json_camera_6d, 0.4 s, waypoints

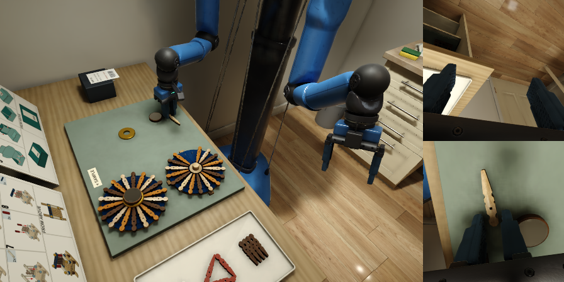R -162 -109 999, -8 69 72, -71 46 -53, 23. L 341 76 651, -2 93 38, 80 24 -55, 94. Base. Camera 693, 8 -69 -72
{"right": {"position": [-0.162, -0.109, 0.999], "rotation": [0.697, 0.553, -0.458, -0.713, 0.461, -0.528], "gripper": 0.023}, "left": {"position": [0.341, 0.076, 0.651], "rotation": [0.595, -0.293, 0.749, 0.804, 0.238, -0.545], "gripper": 0.094}, "base": [0.000, 0.000, 0.000]}

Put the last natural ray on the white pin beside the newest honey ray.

{"right": {"position": [-0.164, -0.103, 1.005], "rotation": [0.696, 0.552, -0.458, -0.713, 0.461, -0.529], "gripper": 0.000}, "left": {"position": [0.341, 0.076, 0.651], "rotation": [0.595, -0.293, 0.749, 0.804, 0.238, -0.545], "gripper": 0.094}, "base": [0.000, 0.000, 0.000]}
